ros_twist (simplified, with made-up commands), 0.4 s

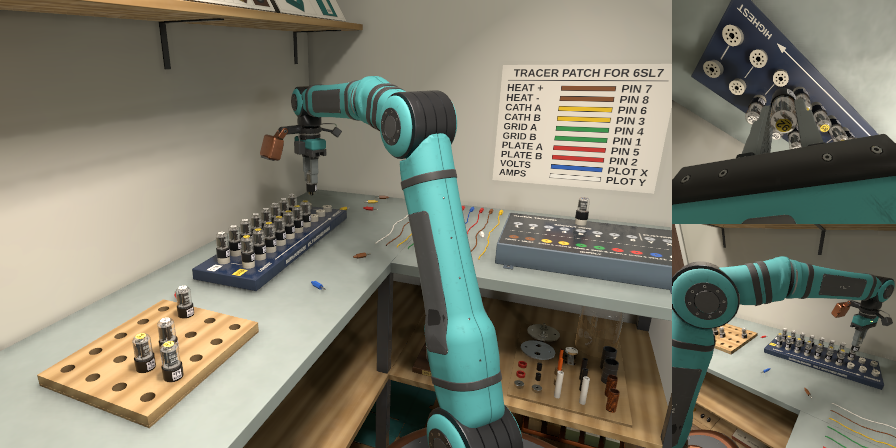R 460 -662 171, 0 0 -100, -62 78 0, 28. Base. Camera 227 745 514, 11 -94 -33, -99 -11 -2

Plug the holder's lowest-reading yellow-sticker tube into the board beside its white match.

twist: {linear: {x: -0.002, y: -0.015, z: -0.113}, angular: {x: 0.00, y: 0.00, z: 0.00}}
gripper: {position: 0.000}
cmd_vel: {linear: {x: 0.000, y: 0.000}, angular: {z: 0.000}}
